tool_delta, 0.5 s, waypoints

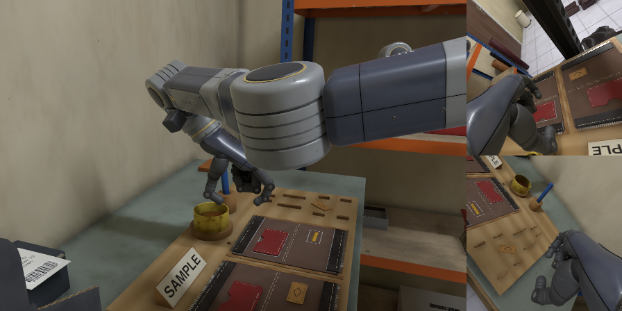R 280 241 903, 1 100 0, -100 1 -4, 21, tips 16 22 106, 17 70 108, 6 44 74, -10 41 66, -21 39 59. L 9 276 601, 0 100 1, -100 0 10, 34, tips 16 -13 111, 15 -81 111, 7 -44 73, -10 -39 64, -22 -39 58. Base. Camera 1229, 0 29 96, 100 0 0

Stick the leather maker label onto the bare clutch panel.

R544549578500499460498t500501500i500501500m500500501r500500501l500500501 L582557442500500474501t500500500i500500501m500500500r500499501l501500501 B500500500
